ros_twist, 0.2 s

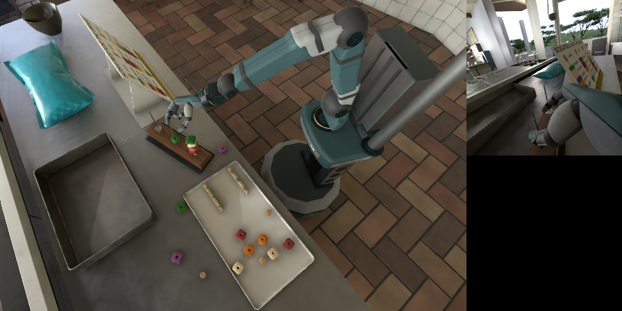R 687 -9 142, 61 50 -62, 64 -77 0, 27, tips 15 18 124, 15 76 125, 6 44 74. Camera 583 477 810, -9 -43 -90, -97 23 -1

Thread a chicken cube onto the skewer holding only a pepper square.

twist: {linear: {x: -0.013, y: 0.046, z: 0.214}, angular: {x: -0.03, y: 0.02, z: 0.06}}
gripper: {position: 0.027}
thumb: {thumb_x: 0.000, thumb_y: 0.000, thumb_z: 0.000}
index: {index_x: 0.000, index_y: 0.000, index_z: 0.000}
middle: {middle_x: 0.000, middle_y: 0.000, middle_z: 0.000}
